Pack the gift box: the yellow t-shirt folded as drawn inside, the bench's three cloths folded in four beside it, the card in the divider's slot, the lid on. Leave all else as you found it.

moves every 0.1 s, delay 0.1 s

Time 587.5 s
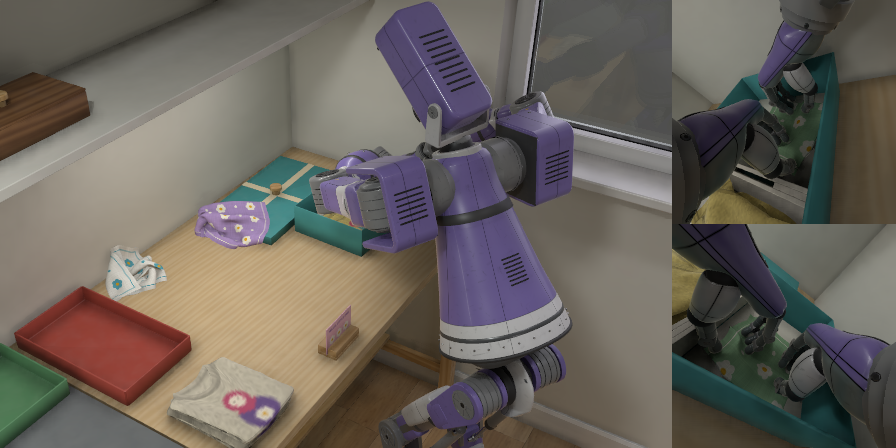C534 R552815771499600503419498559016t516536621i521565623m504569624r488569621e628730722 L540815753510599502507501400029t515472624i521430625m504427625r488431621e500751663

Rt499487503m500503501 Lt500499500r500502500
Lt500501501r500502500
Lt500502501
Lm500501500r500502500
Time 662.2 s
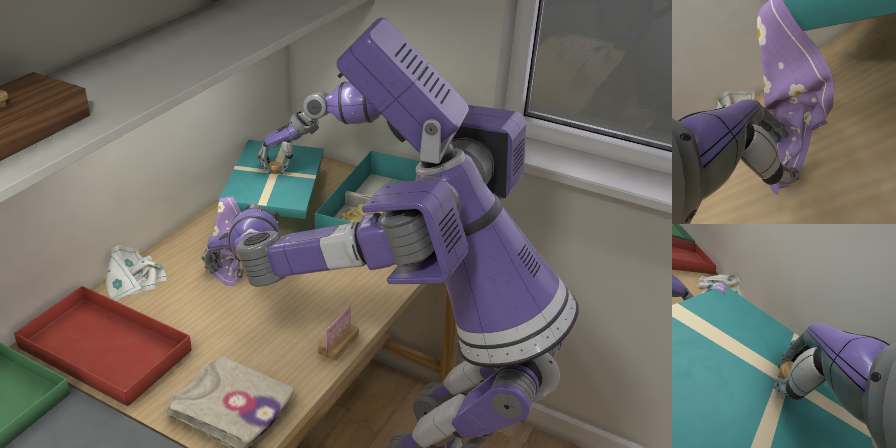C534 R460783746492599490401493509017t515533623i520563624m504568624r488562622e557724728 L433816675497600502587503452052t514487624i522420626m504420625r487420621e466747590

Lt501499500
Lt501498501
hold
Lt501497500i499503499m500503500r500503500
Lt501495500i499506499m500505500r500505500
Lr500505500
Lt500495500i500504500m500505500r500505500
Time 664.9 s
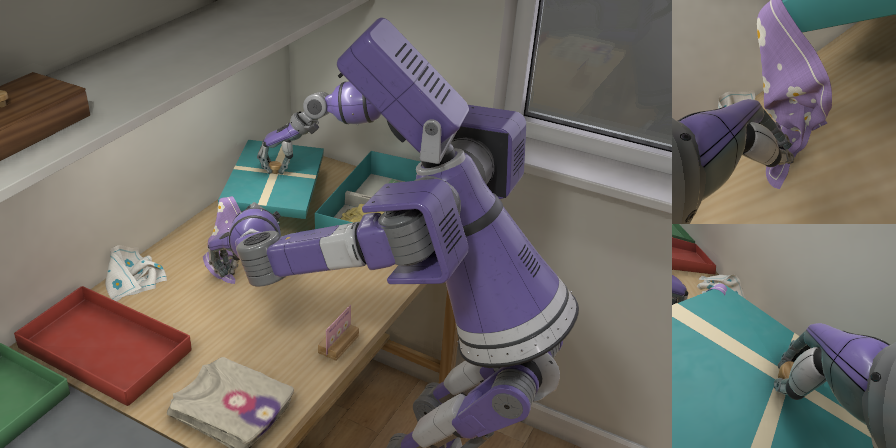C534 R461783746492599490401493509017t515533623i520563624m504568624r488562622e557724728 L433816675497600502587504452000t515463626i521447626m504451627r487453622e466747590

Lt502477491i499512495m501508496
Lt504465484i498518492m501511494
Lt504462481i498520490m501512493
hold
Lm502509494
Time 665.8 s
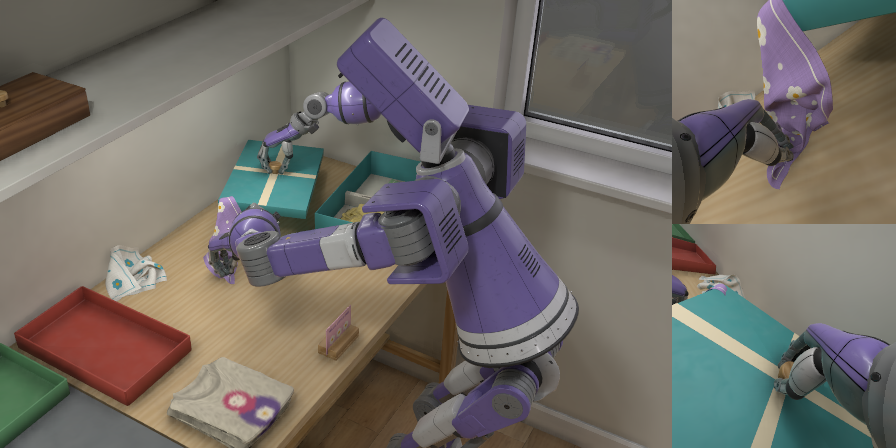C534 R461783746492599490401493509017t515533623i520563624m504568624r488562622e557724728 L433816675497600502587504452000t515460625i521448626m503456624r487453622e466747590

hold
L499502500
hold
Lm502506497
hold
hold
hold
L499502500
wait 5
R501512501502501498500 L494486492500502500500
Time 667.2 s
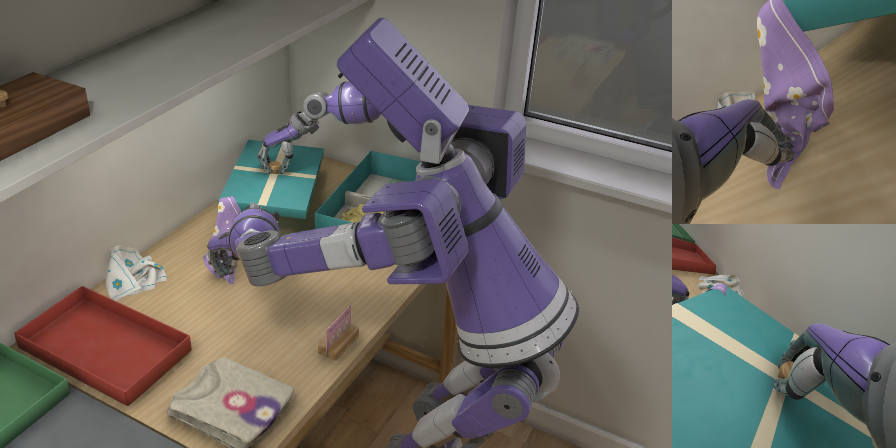C534 R461783746492599490401493509017t515533623i520563624m504568624r488562622e557724728 L432816675497600502587504451000t515460625i521448626m503457624r487453622e466747590

R502525502504501497500 L488473485500505500500
R502529501504501497500 L482473480500510500500
R501523500503501498500 L480484480500514500500e490483474
R501519500503500498500 L480491481500516500500
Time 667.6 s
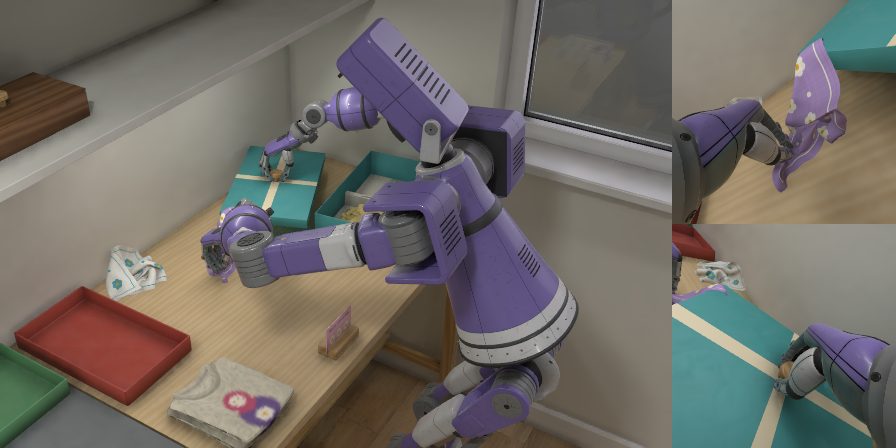C534 R461791747495600494401496510017t515533623i520563624m504568624r488562622e556727727 L428809670497600502584504445000t514456624i522446626m504459623r487453622e463742583

R501515500 L481494483500516500500
R500513501502500499500 L482497485501516500500
R500512501 L482498485501515500500
R501512500501500499500e496503498 L482500484501515500500
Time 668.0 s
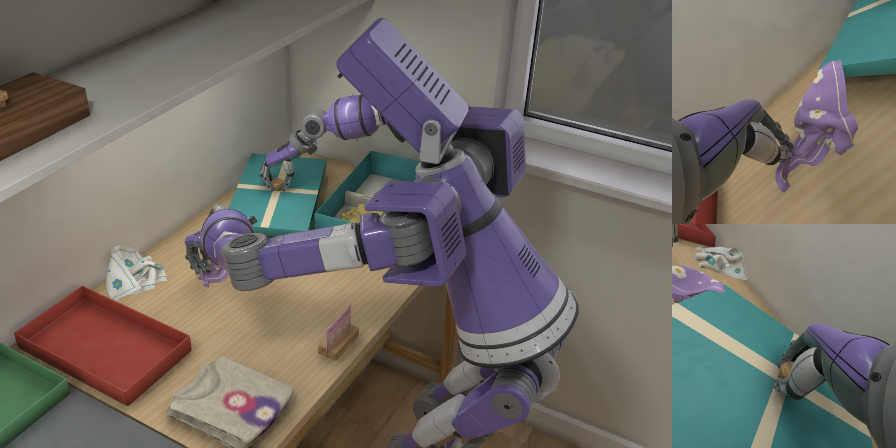C534 R461799747497600497401498510017t515533623i520563624m504568624r488562622e554730726 L420806663497600503569504427000t514456624i522446626m504459623r487453622e460738575

R501513500e496504498 L482500483501516501500
R500513500e495506498 L482502483501516501500
R500514500 L483502484501515501500t505470484
R500510501 L486502487501512500500
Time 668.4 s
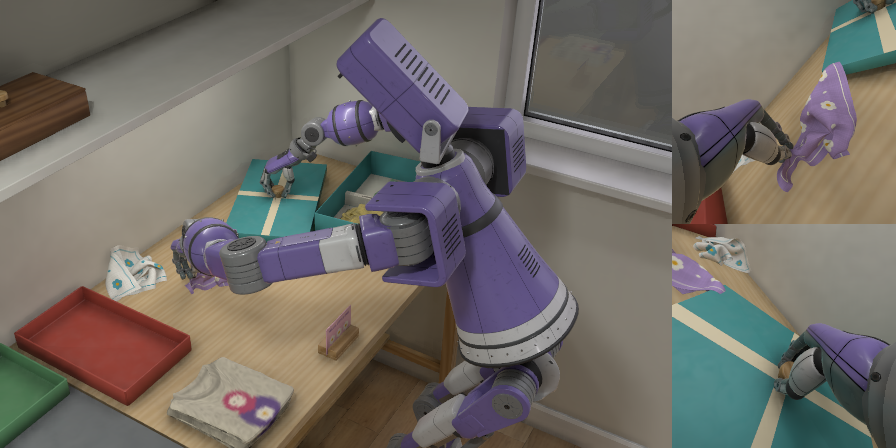C534 R462805747499600498400499510017t515533623i520563624m504568624r488562622e553732725 L413806656497600505551506414000t514455624i522446627m504459623r487453622e460737570

R500507500 L491502491501509500500
L496502496
R500500500
hold
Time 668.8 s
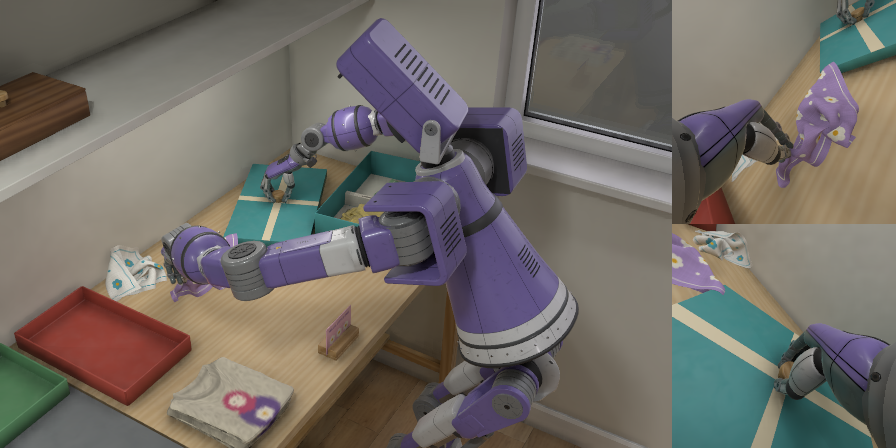C534 R462808747498600498400499510017t515533623i520563624m504568624r488562622e552734724 L408807652498600507539507408000t514454623i522446627m504458623r487453622e460740570

hold
hold
R500502500 L496501491500503500500
R500506500 L492502482500505500500
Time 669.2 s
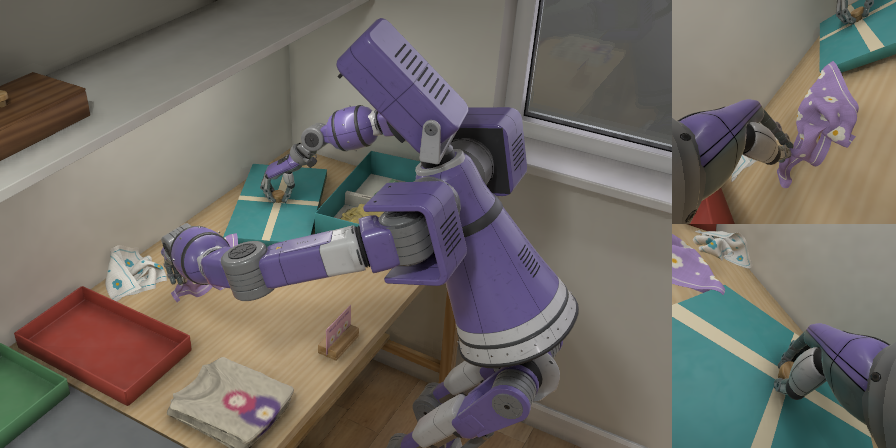C534 R462808747498600498400499510017t515533623i520563624m504568624r488562622e552734724 L409807652498600507539507408000t514454623i522446627m504458623r487453622e461740570

R500508500 L489503476500506500500
R500506500 L491503479500506500500
R501504500 L494502487
L498501496
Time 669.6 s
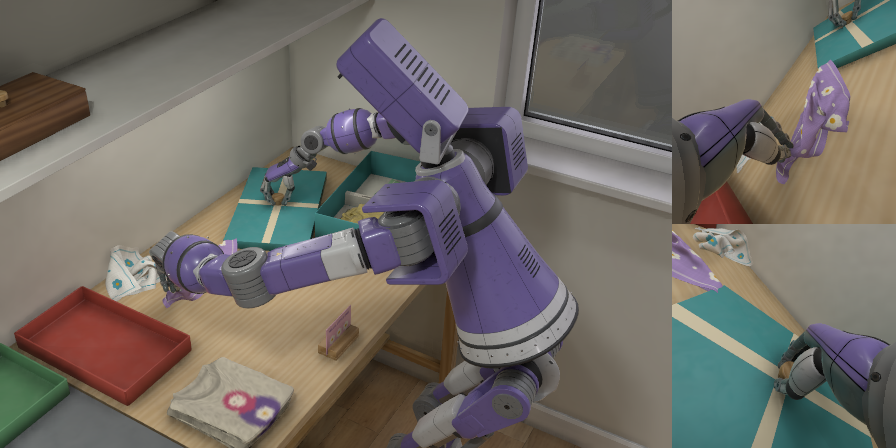C534 R462810747499600498400499510017t515533623i520563625m504568624r488562622e551736723 L405808644498600507532507405000t514454623i522445627m504458623r487453622e461742567

hold
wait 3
L499500500
hold
L499500500
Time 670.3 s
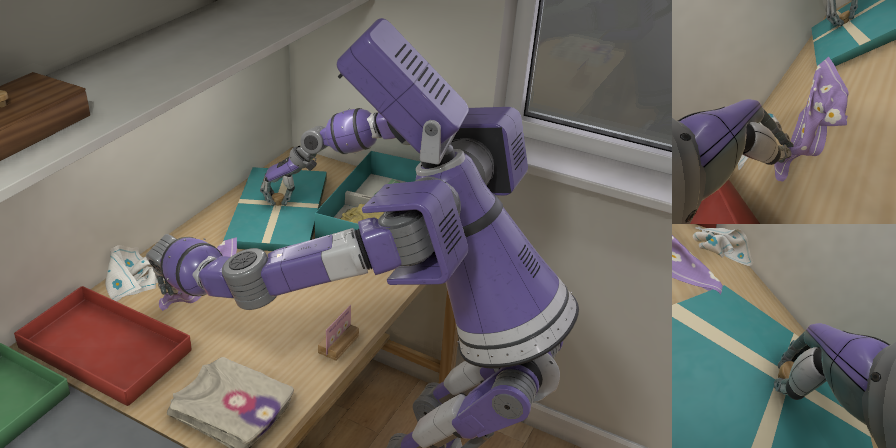C534 R462810747499600498400499510017t515534623i520564625m504568624r488562622e551736723 L404808643498600507531507405000t514454623i522445627m504458623r487453622e461742567

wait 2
L499499498
L498498496500501500500
L496497493
L496496490500502500500e499495496
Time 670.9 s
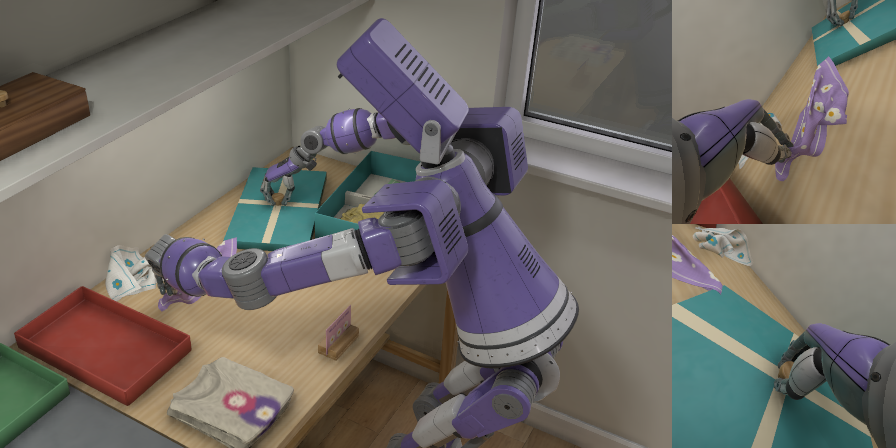C534 R462810747499600498400499510017t515534623i520564625m504568624r488562622e551736723 L404808642498600507531507405000t514454623i522445627m504458623r487453622e461742567

L495496489500502500500
L495496490500502500500
L497498492
L498499495500501500500
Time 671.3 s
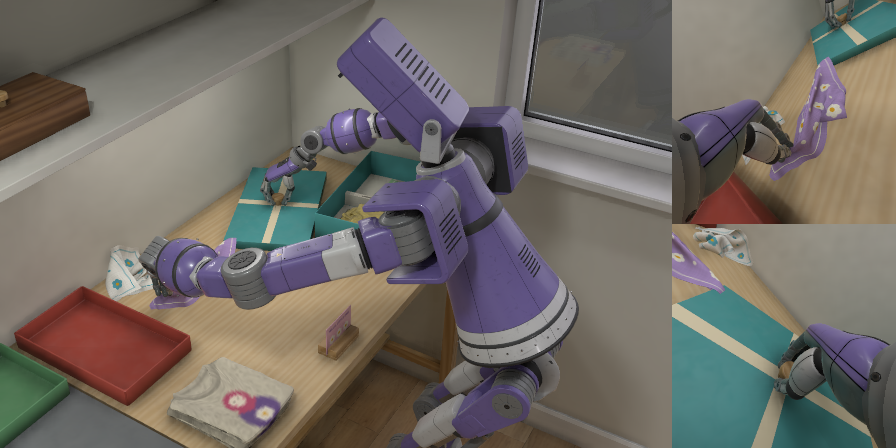C534 R462810747499600498400499510017t515534623i520564625m504568624r488562622e551736723 L402806639498600507528507404000t514453623i522445627m504458623r487453622e461741565

hold
L499500498
hold
hold
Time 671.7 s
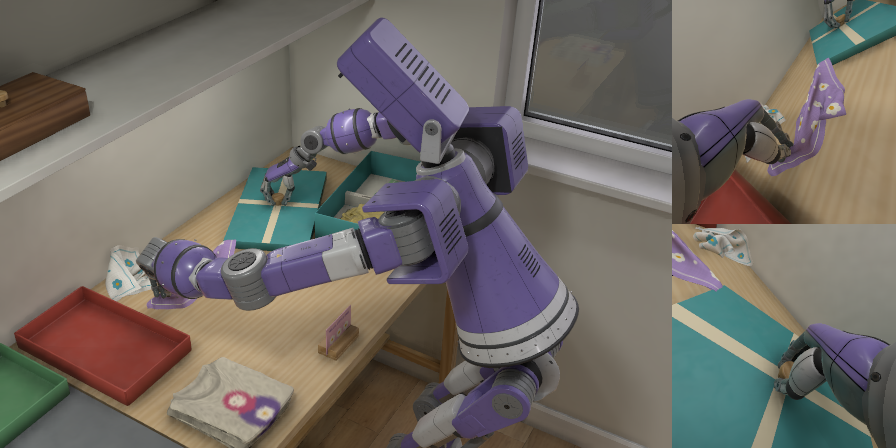C534 R462810747499600498400499510017t515534623i520564625m504568624r488562622e551736723 L401806637498600507527507404000t514453623i522444627m504458623r487453622e461741565

hold
hold
hold
hold
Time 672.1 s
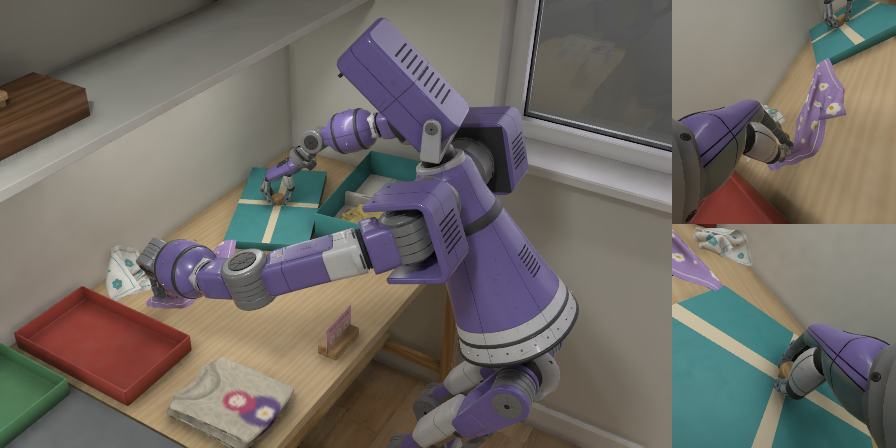C534 R462810747499600498400499510017t515534623i520564625m504568624r488562622e551736723 L401806637498600507527507404000t514452623i522444627m504458623r487453622e461741565

L499499498
L498498496
L497497494
L497497492
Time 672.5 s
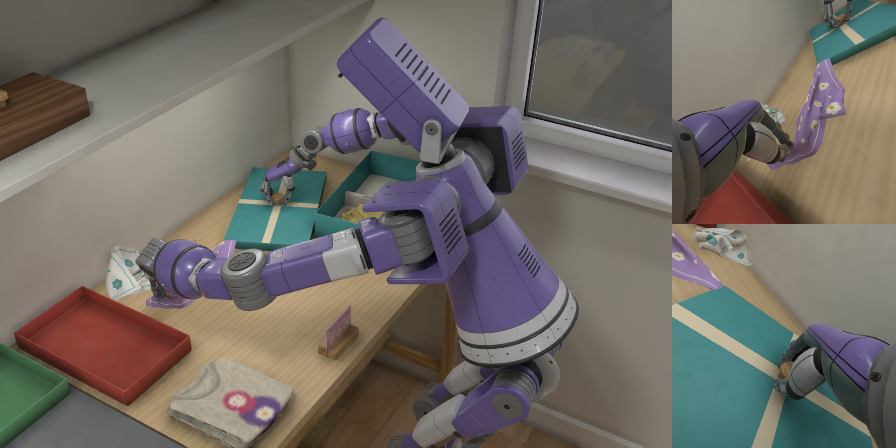C534 R462810747499600498400499510017t515534623i520564625m504568624r488562622e551736723 L401805636498600507527507404000t514452623i522444627m504458623r487453622e461741564

L496496491
R501503501 L496496491
L496497492
L497498494
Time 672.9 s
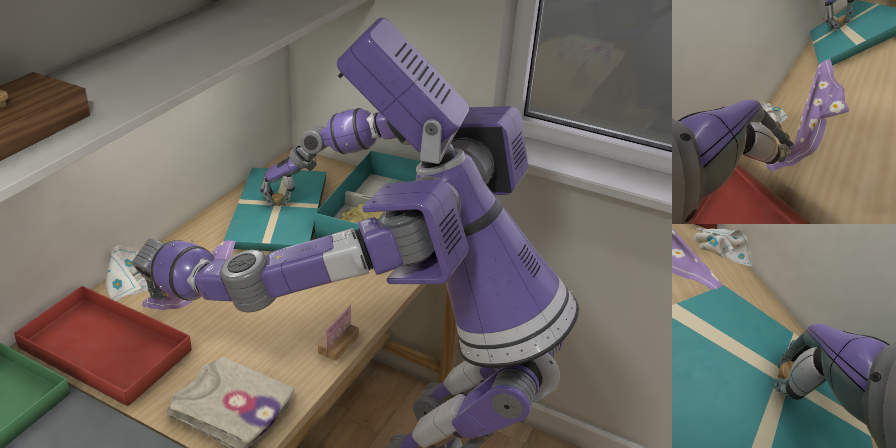C534 R461810747499600498400499510017t515533623i520564625m504568624r488562622e551736723 L400804633498600507527507404000t514452623i522443627m504457623r487453622e461740562

L498499495
hold
hold
hold
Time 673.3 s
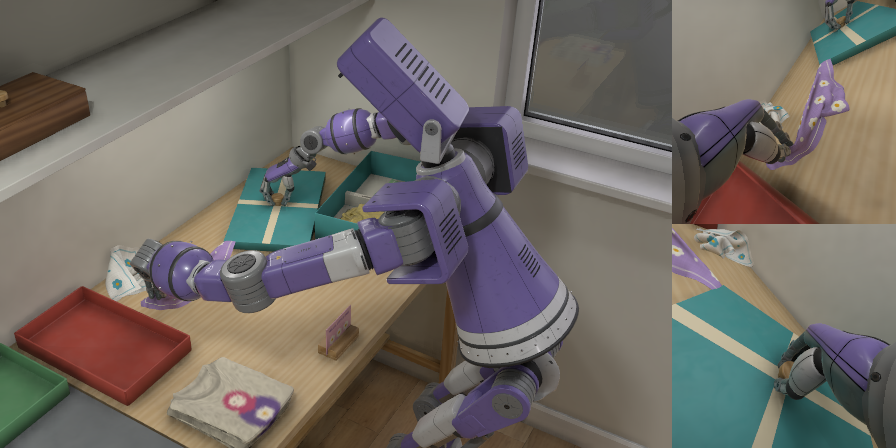C534 R461810746499600498400499509017t515534623i520564625m504568624r488562622e551736723 L400803632498600507527507404000t514452623i523443627m504457623r487453622e461740562

hold
L501503502499499500500
L505506506500498500500
L510509509500498500500
R502501502 L513511508500498500500
R502494501500501501500 L514510506
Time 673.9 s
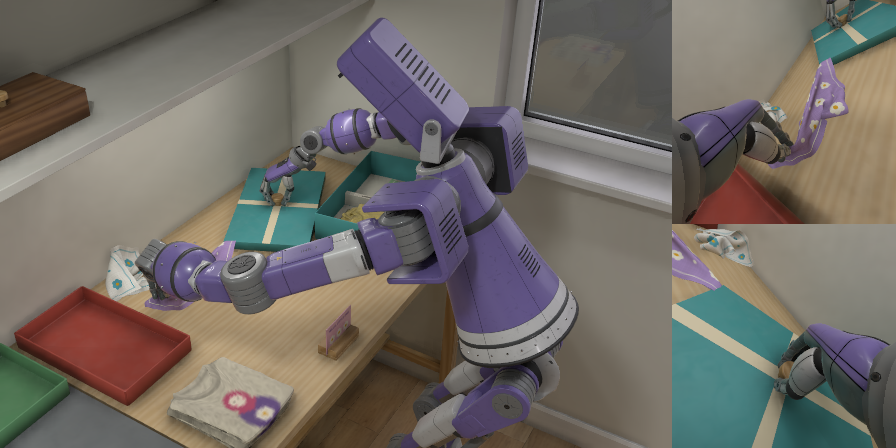C534 R461810746499600498400499509017t515534623i520564625m504568624r488562622e551736723 L402805635498600507530507405000t514452623i522443627m504457623r487453622e461741561

R502486500498500502500 L514509502
R501481499497500502500 L511507500500500500500
R501481497495500502500 L507506499
R500483497494499502500 L504504501
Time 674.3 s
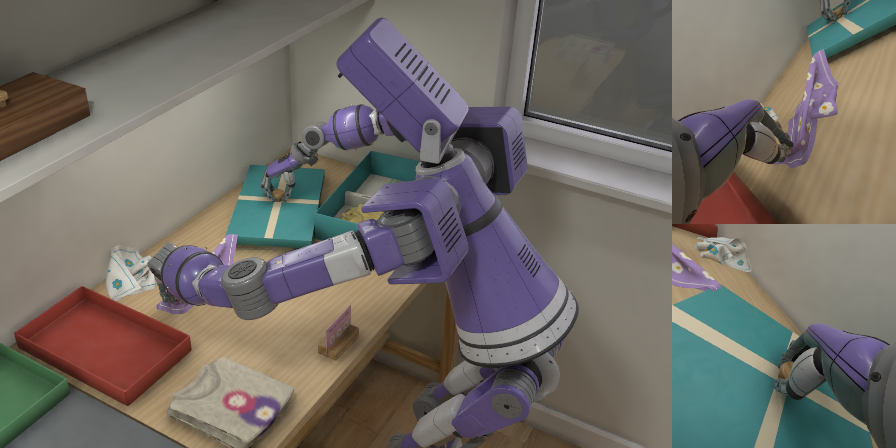C534 R462806746497600495400498510017t514533623i520563624m504568624r488562622e553734725 L407809636498600507531507405000t514452623i522443627m504458623r487453622e462742558

R500484497494499502500 L503503501
R500484496494499502500 L502503501
R500483496495500502500 L502502501
R500483497495500502500t503524490i500484494m500490496 L503502503
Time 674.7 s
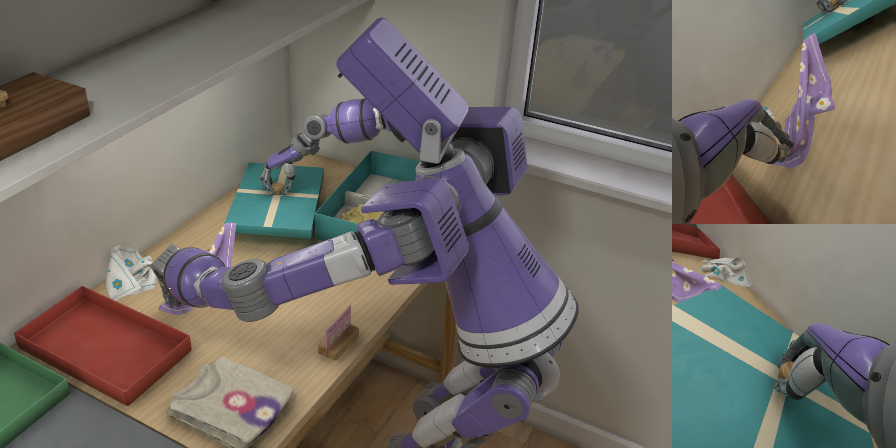C534 R462800745495599488400496509017t514533623i520563624m504568624r488562622e555732726 L408810636498600507531507405000t514452623i522443627m504458623r487453622e462742558

R499481497494499503500 L504501506
R499481496494499502500 L505501508e498497504
R499482496494499502500 L505501509
R499483496495499502500e501494502 L506501509
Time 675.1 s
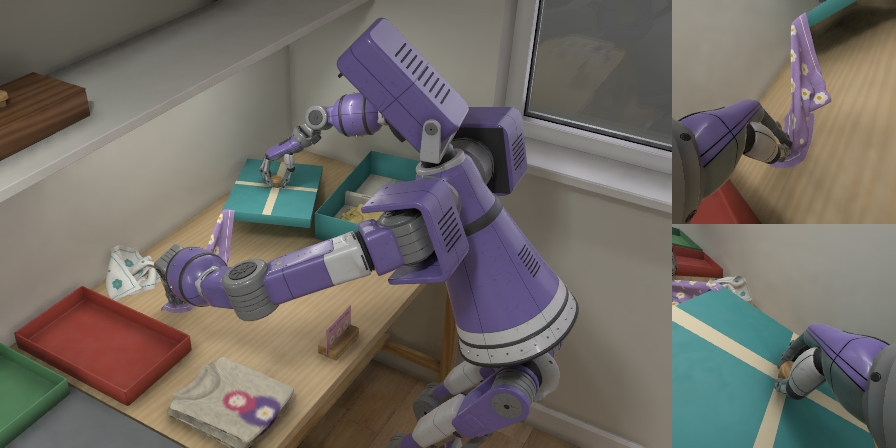C534 R462792743492598479401493508017t514534623i521563624m503568624r488562622e557731727 L410811638498600507531507405000t514452623i522443627m504458623r487453622e462742559

R499485497495499502500e500494501 L506501509
R499488498496499501500 L505500508
R499491498497499501500 L503500506
R500495499 L502501503
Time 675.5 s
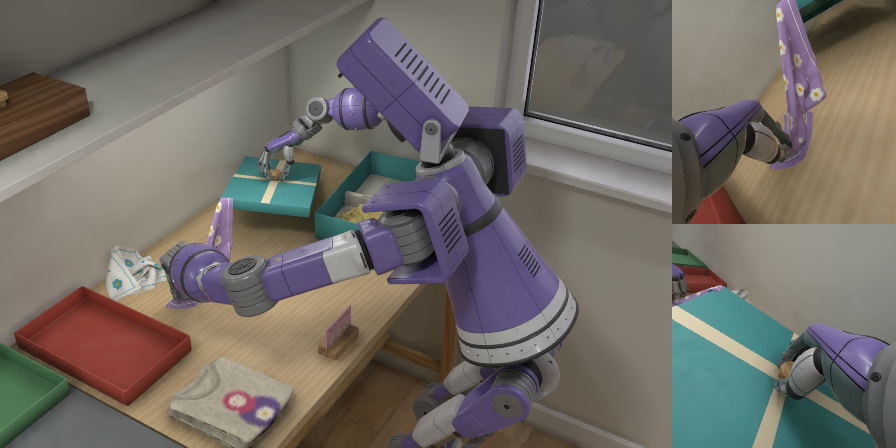C534 R461786741490596473401492507017t515534623i521563624m503568624r488562622e557729727 L412811642498600507531507405000t514452623i522443627m504458623r487453622e462741561

L501500501
hold
R500499500
hold
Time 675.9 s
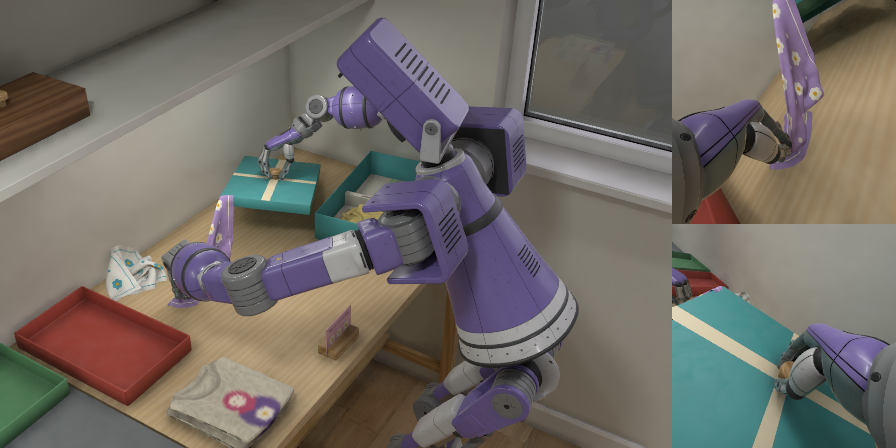C534 R461785741490595472401491507017t515534623i521563624m503568624r488562622e557729727 L412811643498600507531507405000t514452623i522443627m504458623r487453622e462742561

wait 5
R500497500499500501500 L502500501
R500495499498500501500 L503500504
R500493499498500501500t504524490m501490497 L503500507
R500491499497500501500 L503500509
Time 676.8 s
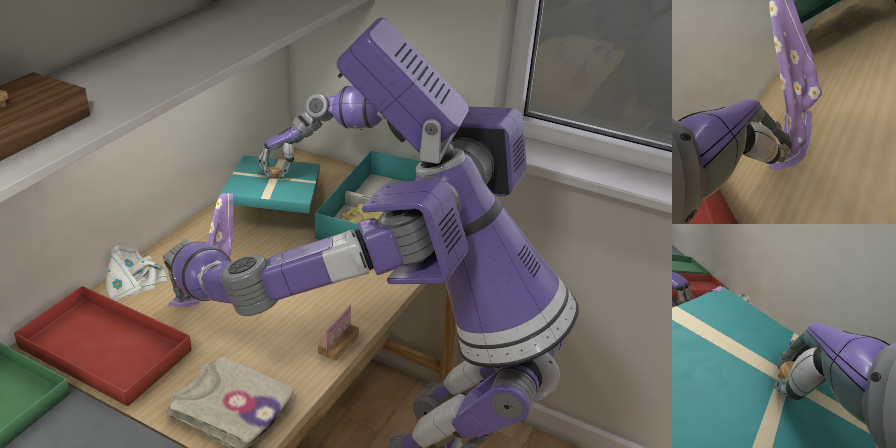C534 R461784740489595470401491507017t515534623i521563624m503568624r488562622e557729727 L413811644498600507531507405000t514452623i522443627m504458623r487453622e462741561

R499490499497500501500 L504500510
R499490499497499501500 L505500510
R499490498497499501500 L505500510
R500490498497499501500 L504500510
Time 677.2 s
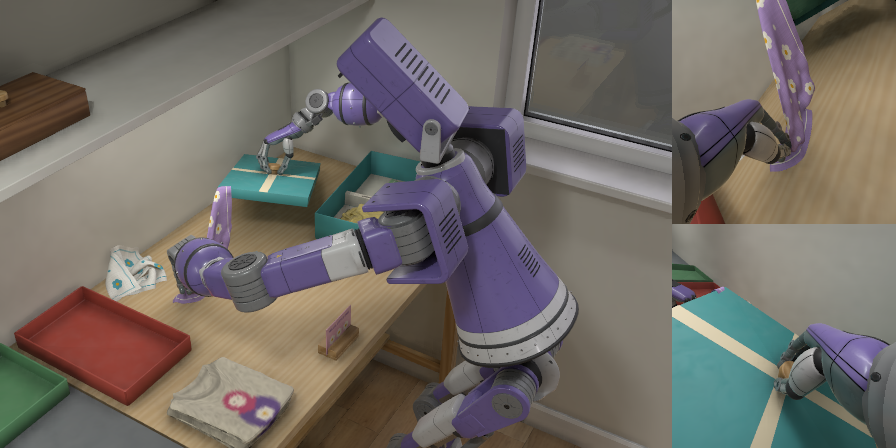C534 R460780740489593466401490506016t515534623i521563624m503568624r488562622e557728727 L415811648498600507531507405000t514452623i522443627m504458623r487453622e462742564

R500490499497500501500 L504500510
R500490499497500501500 L504500510
R499490499497500502500 L504500510
R499491499497499502500 L504500510
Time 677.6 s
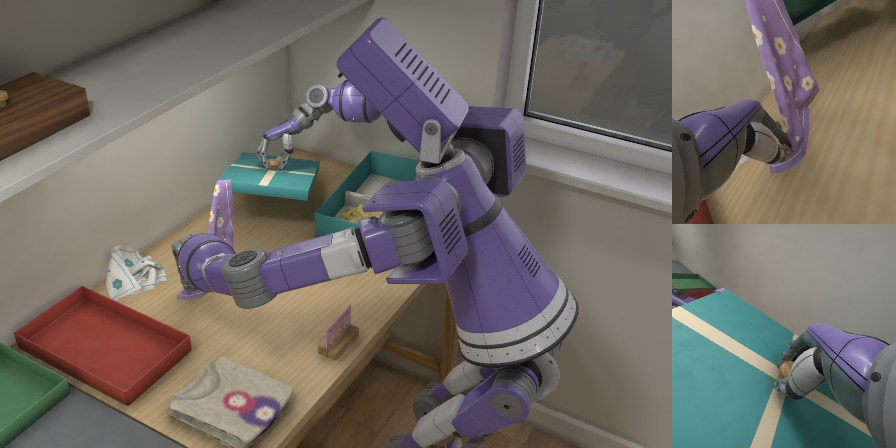C534 R460777739488592463401489506016t516534623i521563624m503568624r488562622e557728727 L416811652498600507531507405000t514452623i522443627m504458623r487453622e461742567

R500493499497499501500 L503500507
R500495499 L502500505
R500496500 L501500502
hold
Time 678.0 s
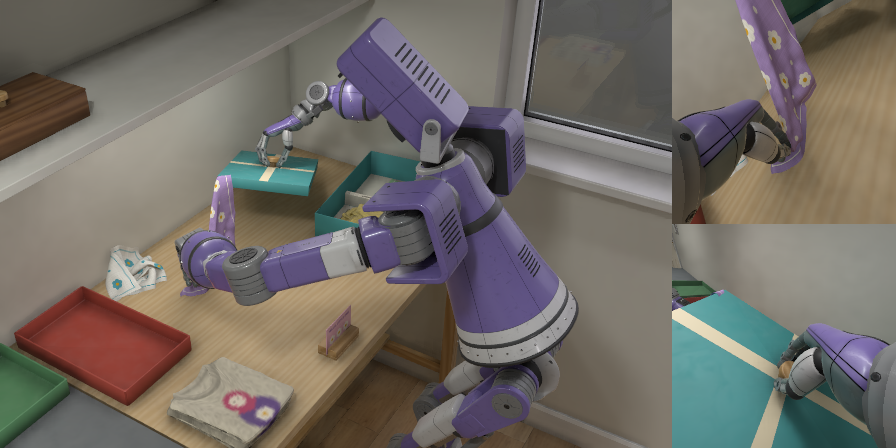C534 R460774739487591460401488505016t516534623i521563624m503568624r488562622e556727727 L417811655498600507531507405000t514452623i522443627m504458623r487453622e461742569

hold
hold
hold
hold
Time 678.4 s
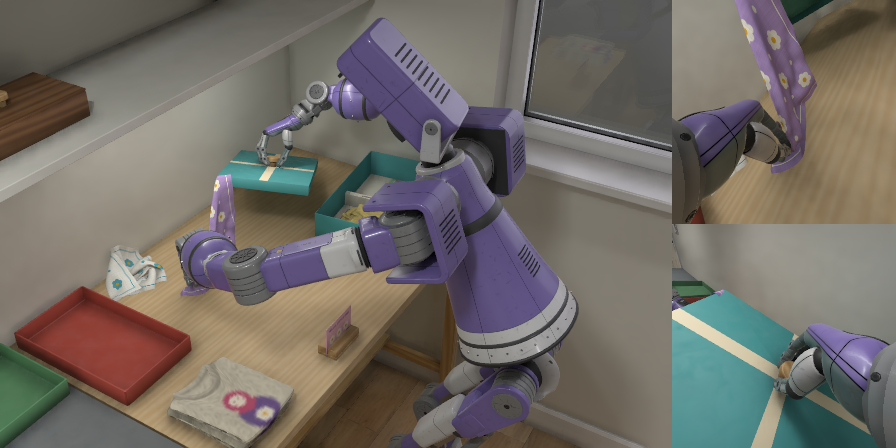C534 R460774739487591460401488505016t516534623i521563624m503568624r488562622e556727727 L418811655498600507531507405000t514452623i522443627m504458623r487453622e461742569

hold
hold
hold
hold
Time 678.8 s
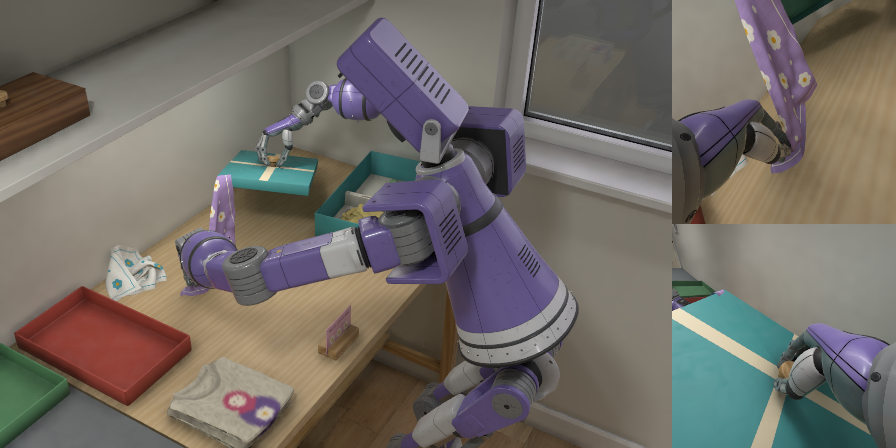C534 R460774739487591460401488505016t516534623i521563624m503568624r488562622e556727727 L418811655498600507531507405000t514452623i522443627m504458623r487453622e461742569

hold
R500498499499500501500 L500501500
R500496499 L500501501
R500494500
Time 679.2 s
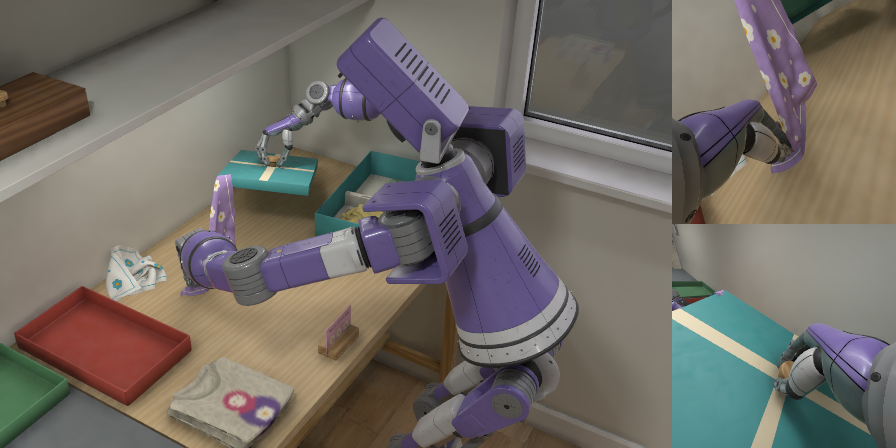C534 R460773738487591460401488505016t515534623i521563624m503568624r488562622e556727727 L418812655498600507531507405000t514452623i522443627m504458623r487453622e461742569

R500493500498500501500 L500500502
R500492499
R500493499 L500501502
R501492500499500501500 L500501502
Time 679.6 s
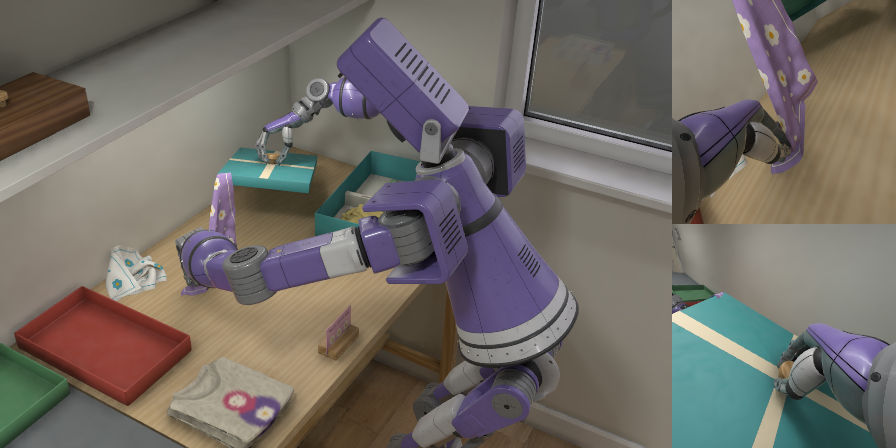C534 R460771738486590459401487505017t515534623i522563625m503568624r488562622e557727727 L417812656498600507531507405000t514452623i522443627m504458623r487453622e461742570

R501492499498500501500 L501501502
R500492499 L501501502
R500492499498500501500 L501501502
R500494500
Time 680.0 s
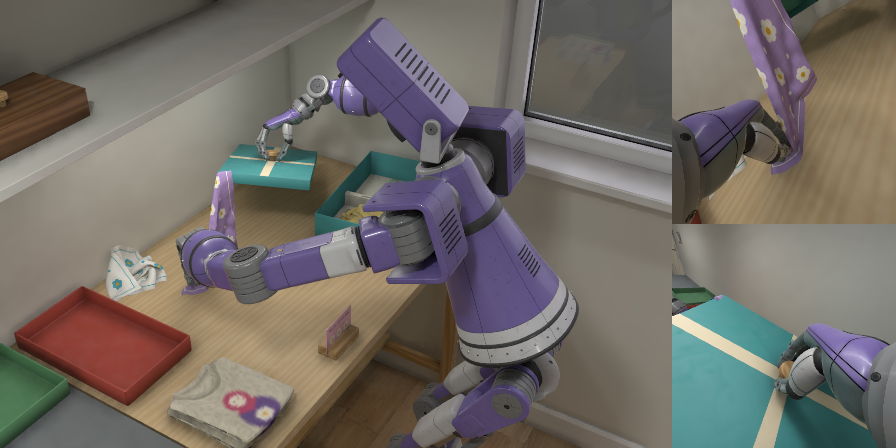C534 R460768738486590458401487505017t515534623i522564625m503568624r488562622e557726727 L418812657498600507531507405000t514452623i522443627m504458623r487453622e461742571

R500495500 L500500501
hold
hold
hold
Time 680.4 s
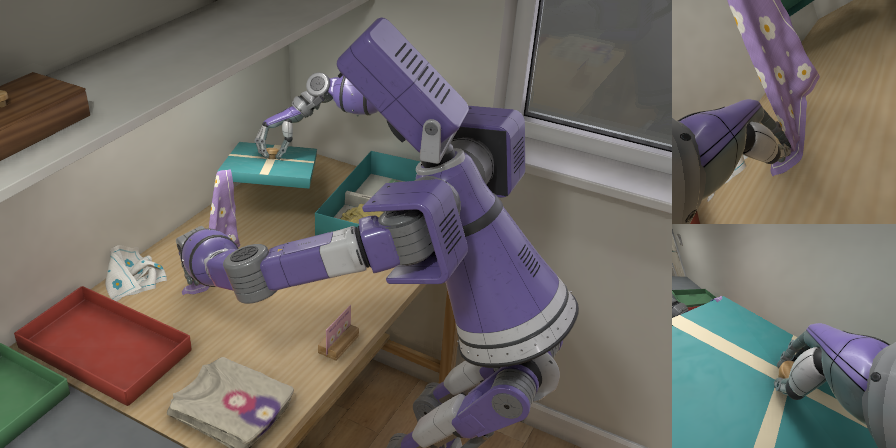C534 R460767738486589458401487505017t515534623i522564625m503568624r488562622e557725728 L418812658498600507531507405000t514452623i522443627m504458623r487453622e462742571

hold
Rt503523491i499483493m501490497
hold
R501501500 L500499499
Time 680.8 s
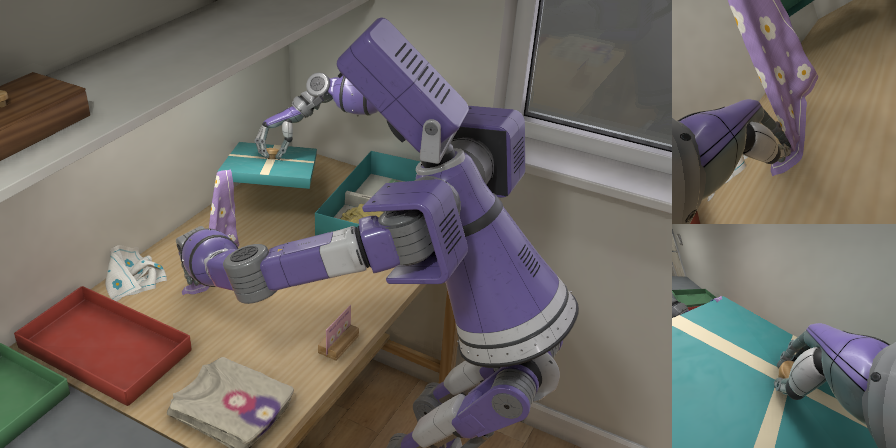C534 R460767738486589458401487505017t515534623i522564625m503568624r488562622e557725728 L418812658498600507531507405000t514452623i522443627m504458623r487453622e462742571

R501506501500501501500 L499496497
R501512502501501500500 L499492496501500500500e497493494
R501517503503501499500e500502500 L498488495
R501520504504501499500 L498485495502500501500
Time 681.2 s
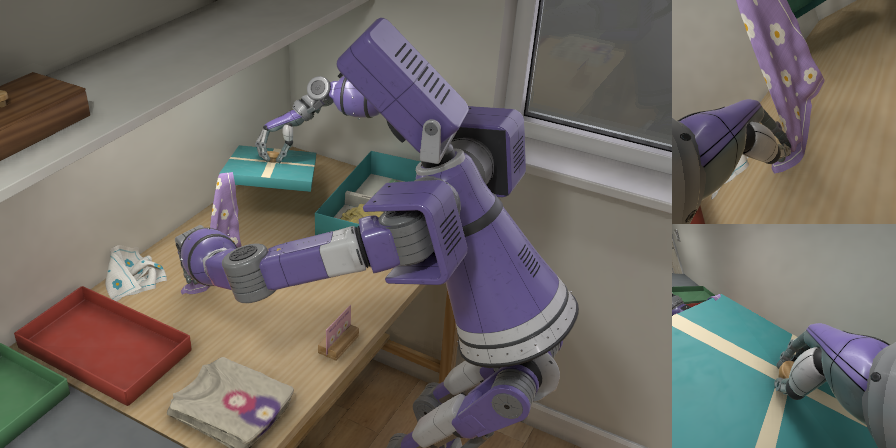C534 R460771738486590459401487506016t515534623i522563624m503568624r488562622e557727728 L417810656498600507531508405000t514452623i522443627m504458623r487453622e461741570

R501521504504502499500 L498483495
R501524504505502498500 L499482496502500501500
R501522504505501498500 L499481498
R501520504505501498500 L500483499502500500500
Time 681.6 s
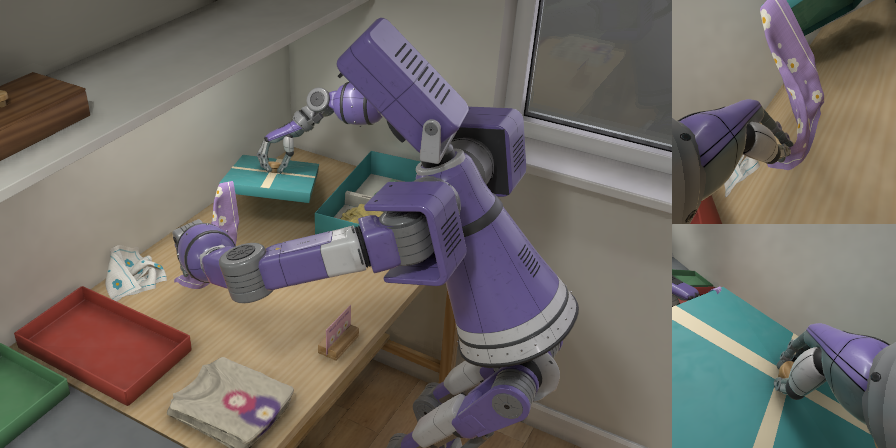C534 R461780740488593466401489507016t516534623i522562624m503568624r488562622e557729727 L417803655497599510531510405000t514452623i522443627m504458623r487453622e460738566

R501519504505501498500 L500483500502500500500
R501519504505501498500 L501483500503500500500
R501518504506501498500 L500482500
R501517503506501498500 L500482499502500501500
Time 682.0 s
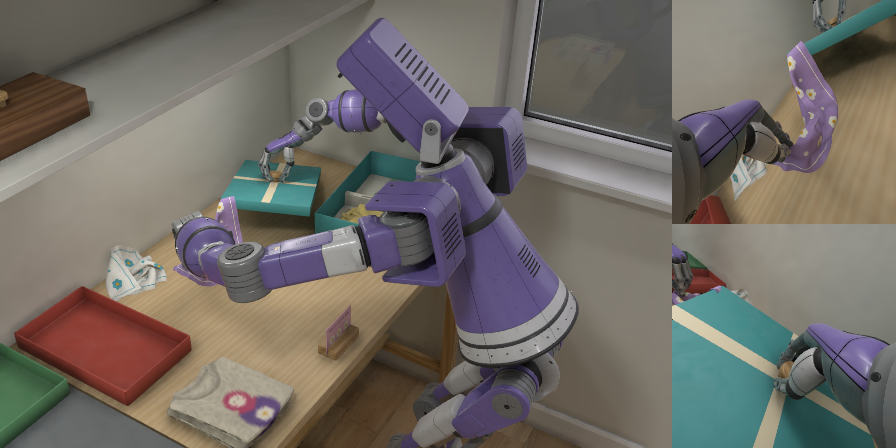C534 R461789742490596473401492508016t516534623i522562624m503568624r488562622e556731726 L417795655496599513531514406000t514452623i522443627m504458623r487453622e460735563

R501516503505501498500 L500482500502500501500
R501516504505501498500e496500499 L500481500503500501500
R501515504506501498500 L500480500503500501500
R501514504506501498500 L501479502504500501500e499490494
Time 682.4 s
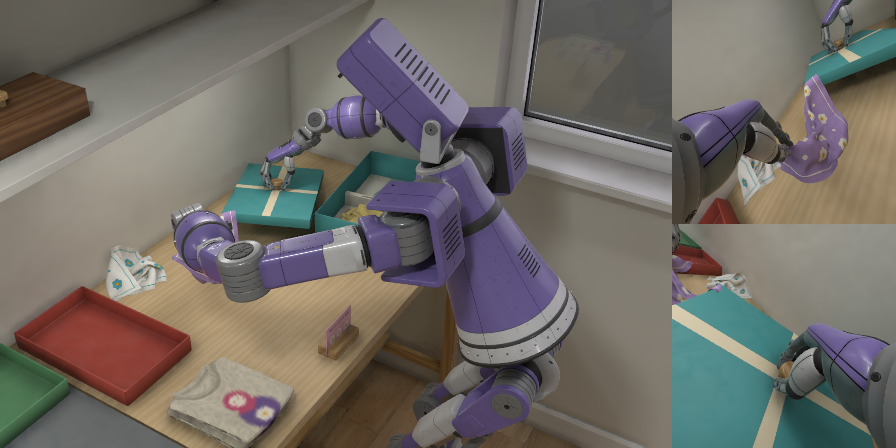C534 R462796744492597479401494508016t516534623i522562624m503568624r488562622e555733726 L416789655495599516531517406000t514452623i522443627m504458623r487453622e459732560

R501514504506501498500 L502477505505500501500
R501514504505501498500 L503477508505500501500
R500513503505501499500 L504476511504500501500
R500513502505501499500 L504476513504500501500
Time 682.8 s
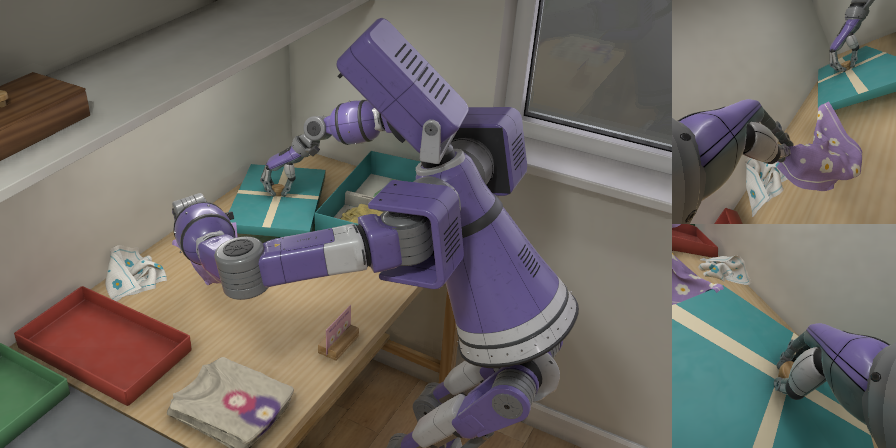C534 R462803746495599488401496510015t516534623i522562624m503568624r488562622e554733725 L417778657493597523530524408000t514452623i522443627m504458623r487453622e459729558

R500514502505501498500 L505476515505500502500
R500514501505500498500 L505477516505500502500
R500512501504500499500 L505480517504500501500
R500510500 L506482518504500501500
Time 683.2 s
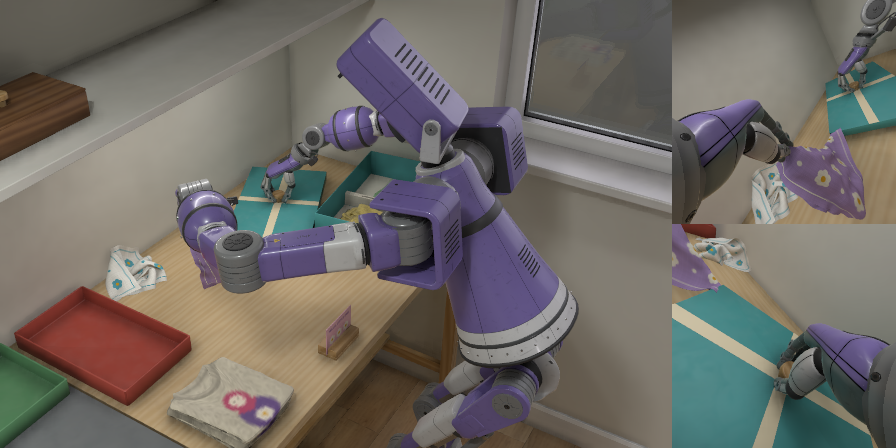C534 R462808747497600494401498510015t516534623i522562624m503568624r488562622e552735724 L419770663491596528530529409000t514451622i523443627m504458623r487453622e459726559

R500508500502500500500 L505486515503500501500e499493507
R500506500 L503491510502500501500
hold
L500500502
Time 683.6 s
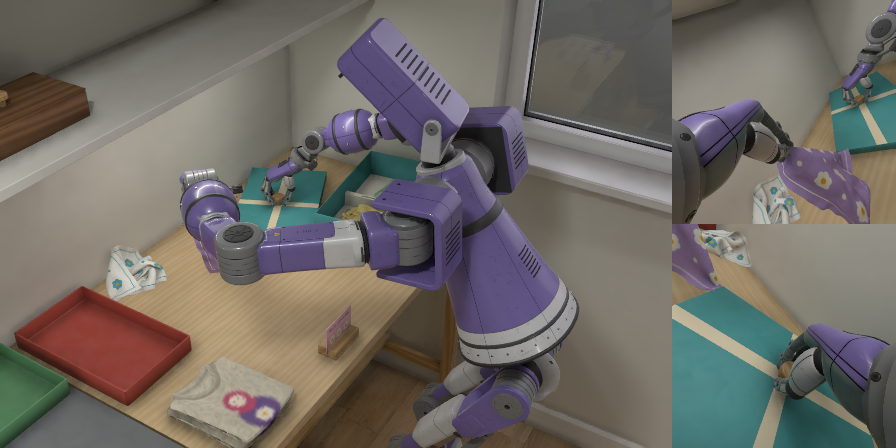C534 R462810747498600497401498510016t516534623i522562624m503568624r488562622e551736723 L421763669489594532529534411000t514451622i523443627m504458623r487453622e458724563

hold
hold
hold
hold
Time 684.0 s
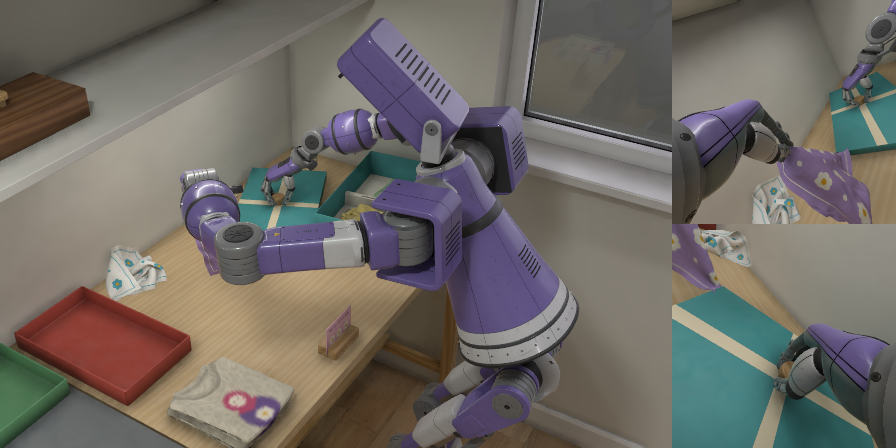C534 R462810747498600497401498510015t516534623i522562624m503568624r488562622e551736723 L421763669489594532529534411000t514451622i523443627m504458623r487453622e458724563

hold
L499500501
hold
L499500501
Rt503522492i498485495m501489496
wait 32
Rt502522492i498484494m501488496
hold
hold
hold
hold
hold
hold
hold
hold
hold
hold
hold
hold
hold
hold
hold
hold
hold
hold
hold
hold
hold
hold
hold
hold
hold
hold
hold
hold
hold
hold
Rt501521492m502488495
hold
hold
hold
hold
hold
hold
hold
hold
L499499500
L499497500
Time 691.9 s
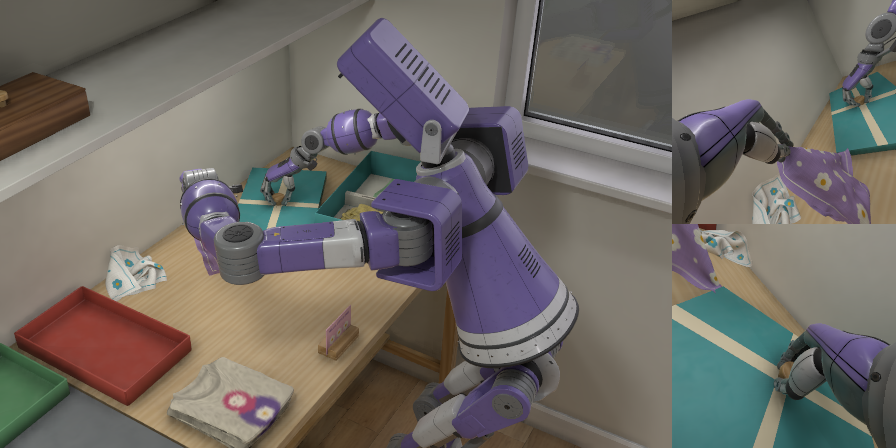C534 R462810747498600497401498510016t516534623i521562624m505568624r488562622e551736723 L421763670489594532529534411000t514451622i523444627m504458623r487453622e458724563

L499494499
L499492499
L499492499
L499492499
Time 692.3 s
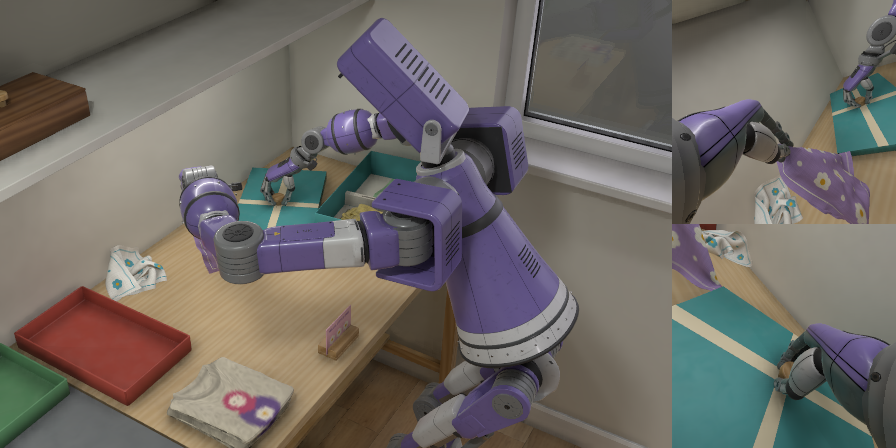C534 R462810747498600497401498510016t516534623i521562624m505568624r488562622e551736723 L420761669489594532529534411000t514451622i523444627m504458623r487453622e458723563

L499492498
L499491498
L499492499
L499492499
